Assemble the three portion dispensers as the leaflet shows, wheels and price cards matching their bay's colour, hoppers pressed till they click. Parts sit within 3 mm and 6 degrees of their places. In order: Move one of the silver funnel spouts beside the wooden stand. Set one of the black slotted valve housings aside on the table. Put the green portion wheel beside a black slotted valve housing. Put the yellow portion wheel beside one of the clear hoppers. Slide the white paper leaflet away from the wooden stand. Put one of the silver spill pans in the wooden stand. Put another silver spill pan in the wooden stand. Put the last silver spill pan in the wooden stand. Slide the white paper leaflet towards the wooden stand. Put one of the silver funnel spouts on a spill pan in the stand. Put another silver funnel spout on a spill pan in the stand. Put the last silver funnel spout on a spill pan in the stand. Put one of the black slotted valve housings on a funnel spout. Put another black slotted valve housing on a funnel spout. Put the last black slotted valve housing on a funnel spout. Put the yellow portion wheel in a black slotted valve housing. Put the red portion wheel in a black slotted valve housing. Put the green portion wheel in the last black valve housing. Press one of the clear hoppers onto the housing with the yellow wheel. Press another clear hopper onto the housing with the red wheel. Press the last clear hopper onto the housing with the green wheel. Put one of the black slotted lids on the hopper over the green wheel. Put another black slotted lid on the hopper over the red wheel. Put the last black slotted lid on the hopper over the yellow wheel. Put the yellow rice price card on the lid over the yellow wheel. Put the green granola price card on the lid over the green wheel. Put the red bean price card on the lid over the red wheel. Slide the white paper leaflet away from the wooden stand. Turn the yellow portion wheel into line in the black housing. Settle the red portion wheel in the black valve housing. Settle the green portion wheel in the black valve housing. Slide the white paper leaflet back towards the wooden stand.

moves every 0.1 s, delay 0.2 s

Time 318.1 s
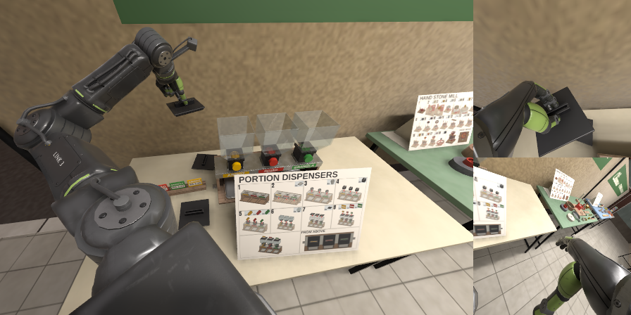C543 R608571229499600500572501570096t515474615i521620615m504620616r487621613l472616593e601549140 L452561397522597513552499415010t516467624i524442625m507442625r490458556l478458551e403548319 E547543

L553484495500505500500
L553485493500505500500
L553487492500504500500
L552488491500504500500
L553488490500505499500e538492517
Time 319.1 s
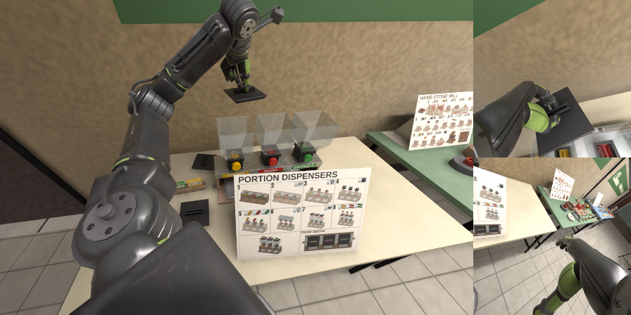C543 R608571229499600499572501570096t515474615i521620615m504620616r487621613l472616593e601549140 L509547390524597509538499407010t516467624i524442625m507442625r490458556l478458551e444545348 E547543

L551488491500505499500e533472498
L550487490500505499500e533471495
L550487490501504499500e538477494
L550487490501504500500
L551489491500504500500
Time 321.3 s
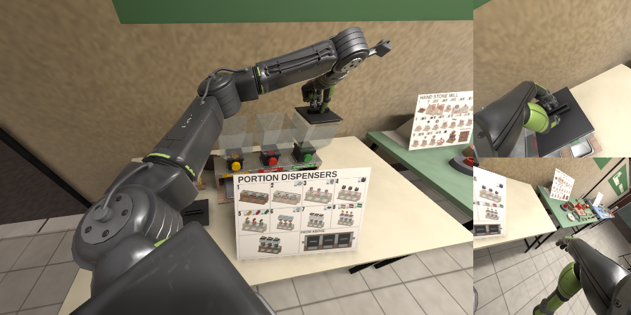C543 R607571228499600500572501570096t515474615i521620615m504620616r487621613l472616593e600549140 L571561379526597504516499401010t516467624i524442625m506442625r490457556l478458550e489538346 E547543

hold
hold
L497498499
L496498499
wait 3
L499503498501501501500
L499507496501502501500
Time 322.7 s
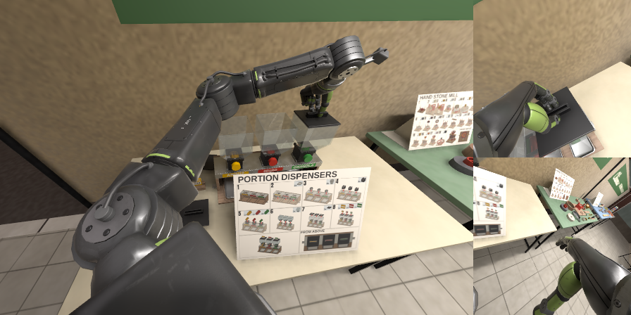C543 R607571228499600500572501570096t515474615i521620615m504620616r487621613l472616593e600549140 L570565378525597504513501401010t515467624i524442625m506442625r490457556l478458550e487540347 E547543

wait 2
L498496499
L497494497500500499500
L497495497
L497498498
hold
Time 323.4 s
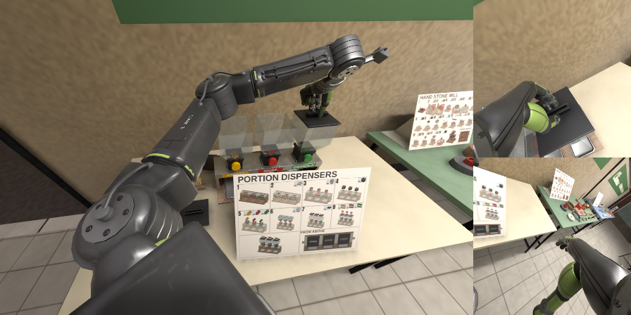C543 R607571228499600500572501570096t515474615i521620615m504620616r487621613l472616593e600549140 L570564378525597504513501401010t515467624i524442625m506442625r490457556l478458550e487539347 E547543

hold
hold
hold
hold
L499499500
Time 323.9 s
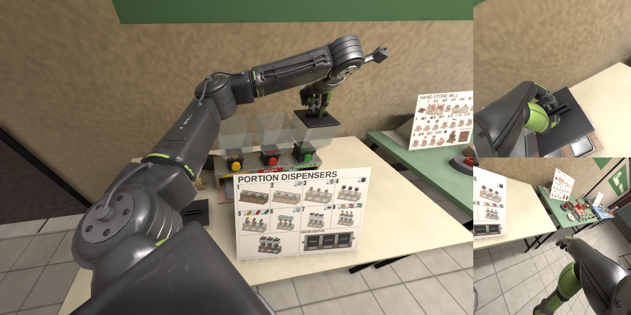C543 R607571228499600500572501570096t515474615i521620615m504620616r487621613l472616593e600549140 L570564377525597504513501401010t515467624i524442625m506442625r490457556l478458550e486540347 E547543

L500500501
L500502501
L499503501501501499500
hold
L498500500500500500500
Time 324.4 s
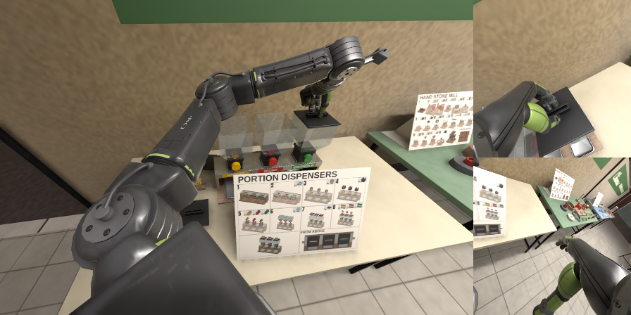C543 R607571228499600500572501570096t515474615i521620615m504620616r487621613l472616593e600549140 L570565378526596504513501401010t516467624i524442625m506442625r490457556l478458550e486540347 E547543

hold
Lt501473489i498511496m500514493
hold
hold
Lt500486496i499506498m498507497
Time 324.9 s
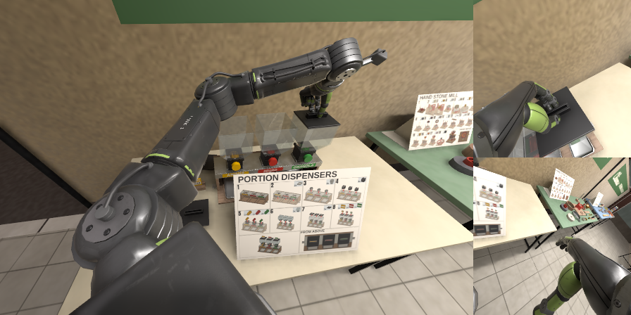C543 R607571228499600500572501570096t515474615i521620615m504620616r487621613l472616593e600549140 L570565378526596504513501401010t516467624i524442625m507442625r490457556l478458550e486540348 E547543

Lt499500500i499500500m498500500
Lt500502500i500498500m499498500
Lt500504500i500496500m500496500
Lt500505500i500494500m500493500r500501502l500501501
Li500494500m500492500r500502506l501502505
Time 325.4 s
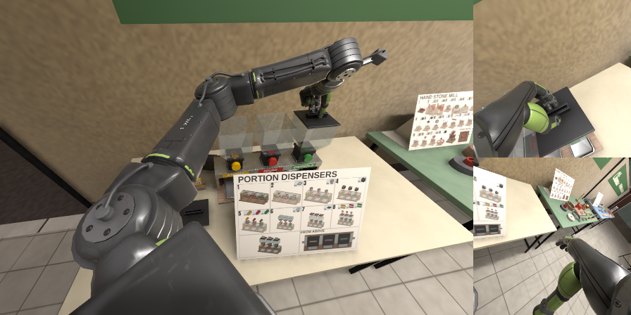C543 R607571228499600500572501570096t515474615i521620615m504620616r487621613l472616593e601549140 L570565378526597504513501401015t516470624i524439625m506440625r490457556l478458550e486540348 E547543

Lt499501500m500492500r500501504l500502504
Li500499500m500494501r500502504l501501506
Lr500501505
Ll501501504
Lm500499501r500499503l500500502
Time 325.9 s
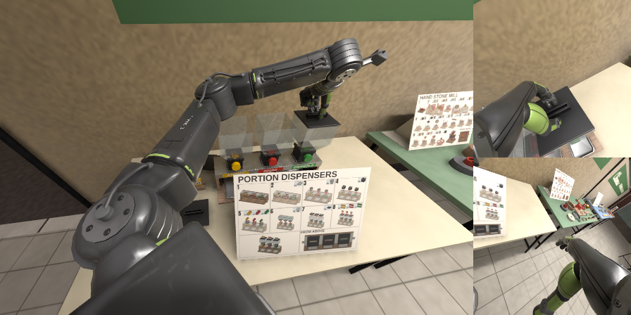C543 R607571228499600500572501570096t515474615i521620615m504620616r487621613l472616593e601549140 L570565378526597504513501401025t515473624i524434625m506432625r490460561l478460556e486540348 E547543

Lr500500502
Lr500500501l500500501
L499495500m500500501
L499486500
L494477503500502500500m500502500
L485471509501505501500
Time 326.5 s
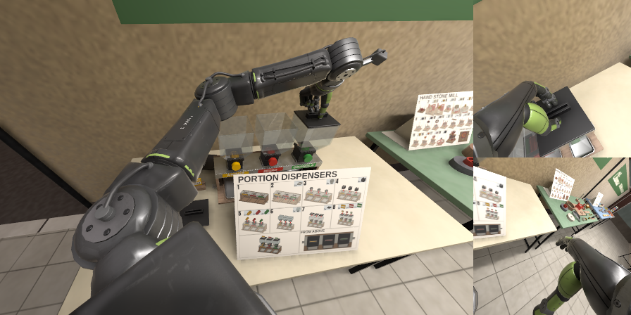C543 R607571228499600500572501570096t515474615i521620615m504620616r487621613l472616593e601549140 L570564378526597504513501401025t515473624i524434625m506432626r490460566l478461560e487539347 E547543

L473477518503510502500t500501500i500498500m500500499
L462490525504515503500e460500508
L455501530504517504500m500499500e453505508
L454504531504517505500
L456505529504517505500
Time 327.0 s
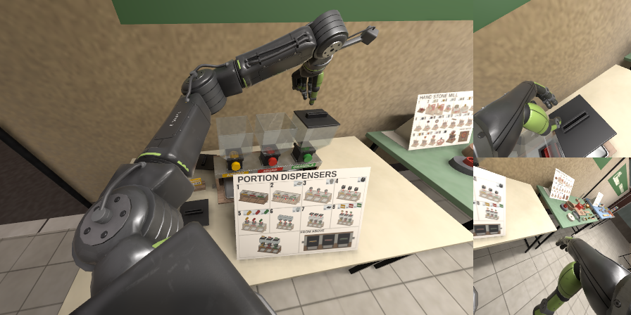C543 R607571228499600500572501570096t515474615i521620615m504620616r487621613l472616593e600549140 L560554385523597504498505400025t515473624i524433625m506433625r490460566l478461560e476537349 E547543

L456507525504518504500
L456509521504518504500
L456511518505517505500
L455514515505517505500
L455518511504517504500
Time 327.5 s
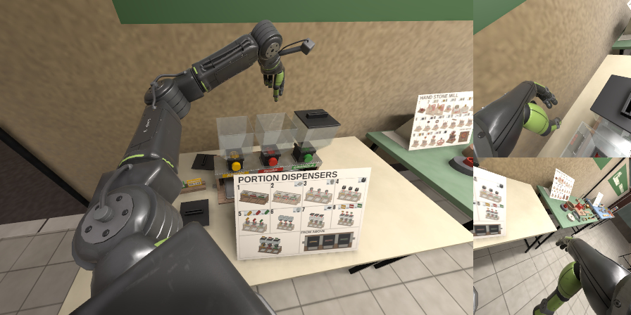C543 R607571228499600500572501570096t515474615i521620615m504620616r487621613l472616593e601549140 L536558400516599505465511407026t515474624i524432625m506432625r490460566l478461560e452543349 E547543

L455521507504518504500
L456523503504518505500
L455526500504517505500
L456527498504517504500
L456527497504518504500
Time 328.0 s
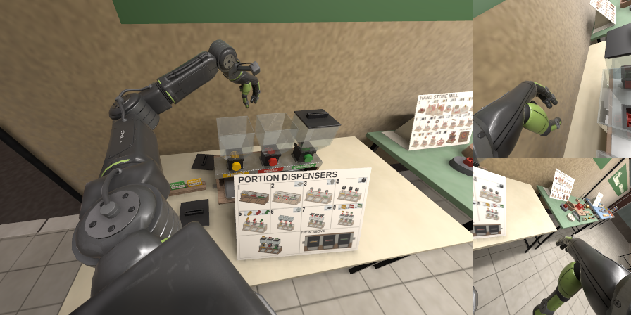C543 R608571228499600500572501570096t515474615i521620615m504620616r487621613l472616593e601549140 L509571406510599509433513427026t515474624i524432625m506432625r490460566l478461560e427551341 E547543

L456528497504518505500
L456528498504518505500
L456528498504518505500
L457528497504517505500
L457528497504517504500
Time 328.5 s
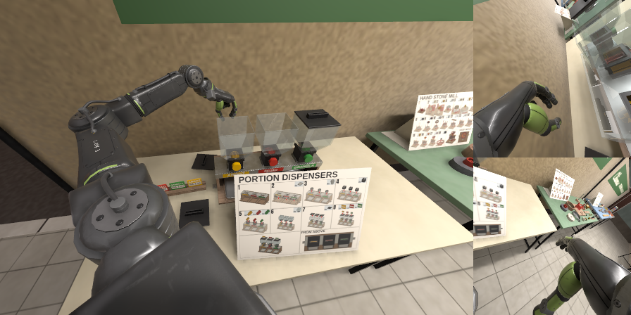C543 R608571229499600500572501570096t515474615i521620615m504620616r487621613l472616593e601549140 L484587405506599515412512455026t515474624i524432625m506432625r490460566l478461560e412552330 E547543

L456529497504518505500e489502490
L458529497504518505500e492503493
L466533497504518505500e497502498
L478539498504518505500e503502504
L490546498504516504500
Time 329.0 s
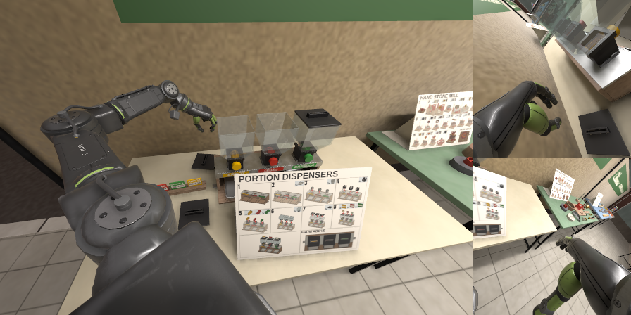C543 R608570228499600499572501570096t515474615i521620615m504620616r487621613l472616593e601549140 L463601404504598520402507483026t515474624i524432625m506432625r490460566l478461560e407552325 E547543

L497547499503512503500
L500542500502507502500
L501533499
L500522499500500501500
L500512499
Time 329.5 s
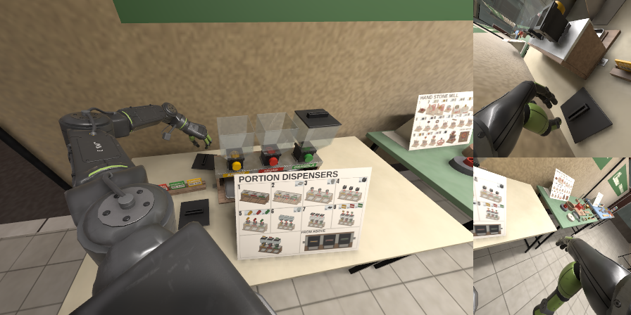C543 R608570228499600500572501570096t515474615i521620615m504620616r487621613l472616593e601549140 L457625404504597525400502508026t515474624i524432625m506432625r490460566l478461560e411554329 E547543

L501506499
L501501499
hold
hold
hold
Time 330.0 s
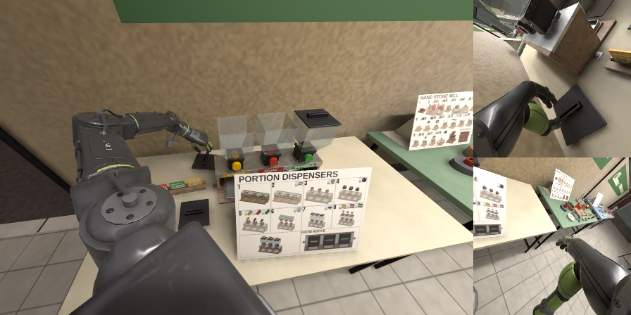C543 R608570229499600500572501570096t515474615i521620615m504620616r487621613l472616593e601549140 L457632404503597525400501508026t515474624i524432625m506432625r490460566l478461560e414555331 E547543

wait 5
L502499499
hold
hold
hold
L502508498
L502518497
L501523498
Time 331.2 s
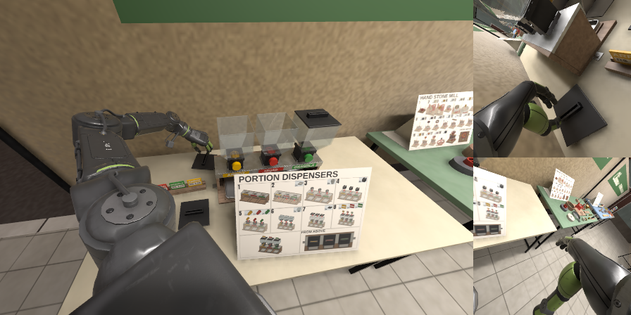C543 R608570229499600500572501570096t515474615i521620615m504620616r487621613l472616593e601549140 L457632403503597525400501508026t515474624i524432625m506432625r490460566l478461560e414555331 E547543

L501522499t500495500i500505500m500505500
L501517499
L501510499t500495500i500505500m500505500
L500503499t500501500i500505500m500505500
L500500499t500502500i500505500m500505500
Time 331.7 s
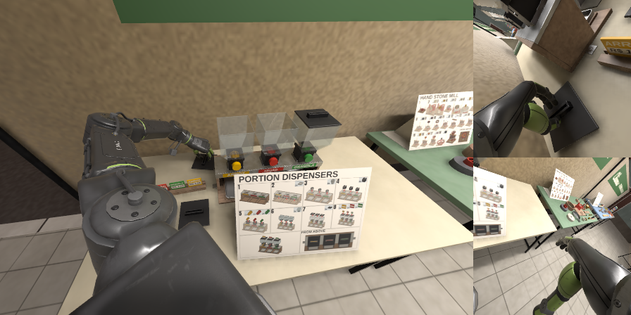C543 R608570228499600499572501570096t515474615i521620615m504620616r487621613l472616593e601549140 L458643403503597525400501508020t515471624i524436625m506436625r490460566l478461560e417557334 E547543

Lt500502500i500505500m500505500
Li500505500m500506500
L501499500500501500500i500506500m500506500
Lt501494499i499502499m500502499
Lt502482495i498505497m499505496r500499498l501500498
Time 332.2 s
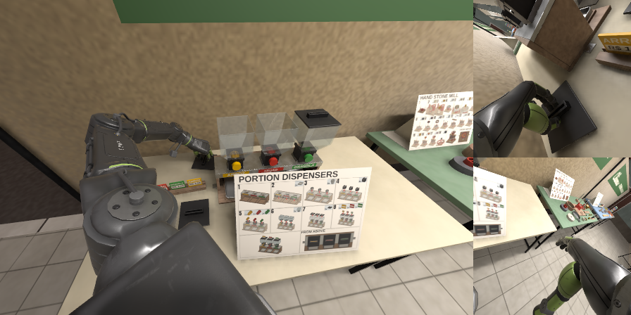C543 R608570229499600500572501570096t515474615i521620615m504620616r487621613l472616593e601549140 L458645403503597525400501508014t515472625i524443626m506443626r490460566l478461560e418558335 E547543

Lt503471490i497509495m499509494r500500497
L500499499t503470488i497513494m499512493l501500497
Lt503472489i498514494m499513493r500500497
L500497499r500500497l501500497
L501489500r500500497
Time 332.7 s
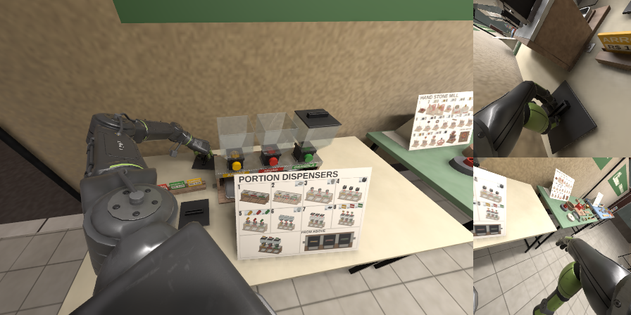C543 R608570228499600499572501570096t515474615i521620615m504620616r487621613l472616593e601549140 L458645403504597525400501509010t515469624i523443625m506444625r490460563l479461558e418558335 E547543

L502480501r500500497l500500498
L507470505r500499497l500500498
L512462509
L517460514t502473489r500499498l500499498
L520462518
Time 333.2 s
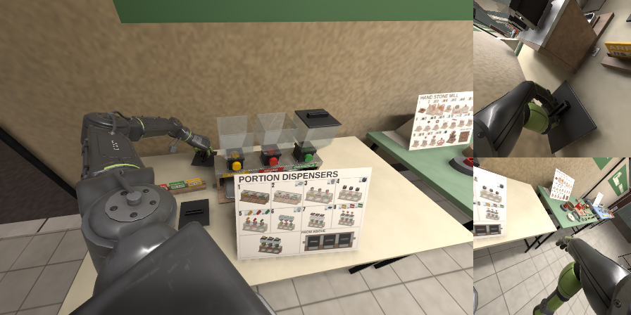C543 R608570229499600499572501570096t515474615i521620615m504620616r487621613l472616593e601549140 L459637404504597525400501509010t515469624i525444625m505444625r490460559l479461554e416556333 E547543

L518470515
L513478511500499500500r499499499l500499499e508496507
L508486507e506496505
L505491504e504498503
Lm500514493r500498499l500499499e501500501
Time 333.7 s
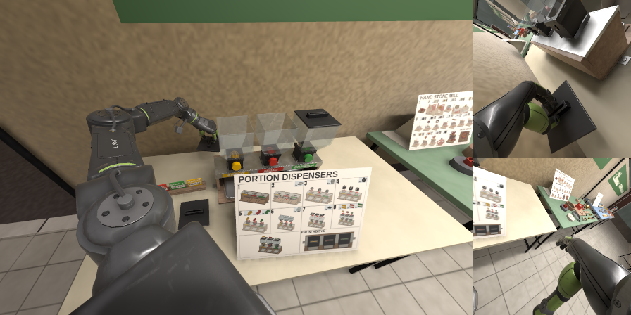C543 R608571228499600499572501570096t515474615i521620615m504620616r487621613l472616593e601549140 L467620412503597525400501509010t514469624i525444625m505443625r490459557l478460552e420555336 E547543

L501497499
hold
L500498499
hold
B501498505
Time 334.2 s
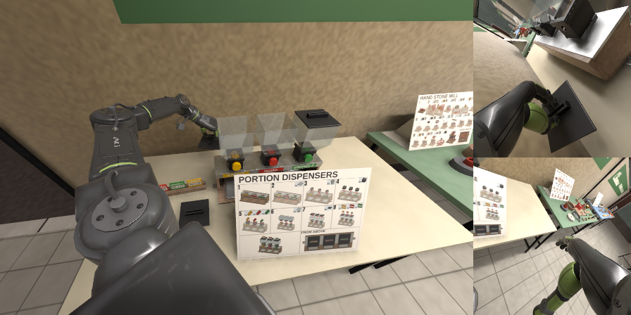C543 R608571228499600499572501570096t515474615i521620615m504620616r487621613l472616593e601549140 L469618413503597525400501508010t515469624i525444625m507443625r490457556l478458551e421555337 E547543

B503493514
B505488524
B507483533
B509479542
B512475550
